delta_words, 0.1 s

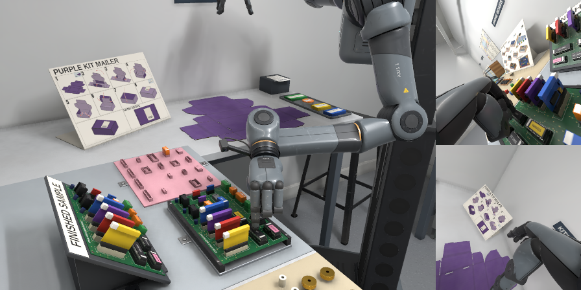R 64 103 1462, 0 100 0, -96 0 28, 96, tips 17 -13 122, 29 106 123, 6 107 125, -18 107 121. L 82 437 607, -1 91 -41, 0 41 91, 0, tips 23 -44 81, 23 -47 123, 6 -44 75, -13 -40 67. Base. Camera 1342, 0 41 91, 100 0 0

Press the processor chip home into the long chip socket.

R right 0 L down 5 tipaway 0t500500500i500500501m500500500r500500500 B500500500
